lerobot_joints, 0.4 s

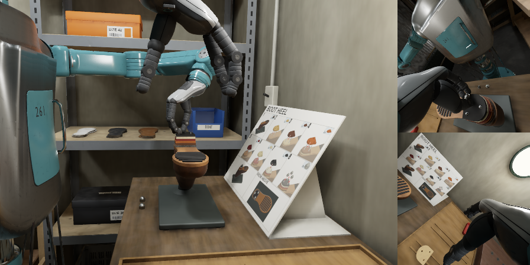R joints 68 72 -26 135 -101 102 -128, 388 -310 318, 0 0 -100, 100 0 0, 96, tips 15 -12 123, 21 106 124, 4 106 125. L joints 96 24 -89 73 127 -96 -96, 451 101 201, 0 -1 -100, 84 54 0, 10, tips 15 -33 124, 24 -57 126, 7 -58 125. Torso joints 343. Base. Camera 308 -702 314, 24 96 -15, 97 -24 2
{"right_j1.pos": 68.3, "right_j2.pos": 71.7, "right_j3.pos": -26.2, "right_j4.pos": 135.1, "right_j5.pos": -101.4, "right_j6.pos": 102.0, "right_j7.pos": -128.1, "right_grip.pos": 100, "right_thumb_x.pos": 15.0, "right_thumb_y.pos": -12.0, "right_thumb_z.pos": 123.1, "right_index_x.pos": 21.2, "right_index_y.pos": 105.6, "right_index_z.pos": 124.3, "right_middle_x.pos": 4.0, "right_middle_y.pos": 106.3, "right_middle_z.pos": 125.3, "left_j1.pos": 96.4, "left_j2.pos": 24.1, "left_j3.pos": -88.6, "left_j4.pos": 73.0, "left_j5.pos": 127.1, "left_j6.pos": -96.2, "left_j7.pos": -95.8, "left_grip.pos": 10, "left_thumb_x.pos": 15.5, "left_thumb_y.pos": -32.7, "left_thumb_z.pos": 124.3, "left_index_x.pos": 24.1, "left_index_y.pos": -57.2, "left_index_z.pos": 125.5, "left_middle_x.pos": 6.5, "left_middle_y.pos": -57.9, "left_middle_z.pos": 124.9, "t1.pos": 343.2, "forward.pos": 0.0, "left.pos": 0.0, "turn_left.pos": 0.0}

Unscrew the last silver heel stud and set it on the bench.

{"right_j1.pos": 68.0, "right_j2.pos": 71.9, "right_j3.pos": -26.2, "right_j4.pos": 134.9, "right_j5.pos": -101.5, "right_j6.pos": 101.7, "right_j7.pos": -128.3, "right_grip.pos": 100, "right_thumb_x.pos": 15.0, "right_thumb_y.pos": -12.0, "right_thumb_z.pos": 123.1, "right_index_x.pos": 21.2, "right_index_y.pos": 105.6, "right_index_z.pos": 124.3, "right_middle_x.pos": 4.0, "right_middle_y.pos": 106.3, "right_middle_z.pos": 125.3, "left_j1.pos": 99.3, "left_j2.pos": 39.8, "left_j3.pos": -92.9, "left_j4.pos": 95.0, "left_j5.pos": 121.3, "left_j6.pos": -64.9, "left_j7.pos": -53.1, "left_grip.pos": 0, "left_thumb_x.pos": 16.3, "left_thumb_y.pos": -44.9, "left_thumb_z.pos": 121.2, "left_index_x.pos": 23.3, "left_index_y.pos": -52.2, "left_index_z.pos": 123.8, "left_middle_x.pos": 6.5, "left_middle_y.pos": -54.3, "left_middle_z.pos": 123.3, "t1.pos": 343.7, "forward.pos": 0.0, "left.pos": 0.0, "turn_left.pos": 0.0}
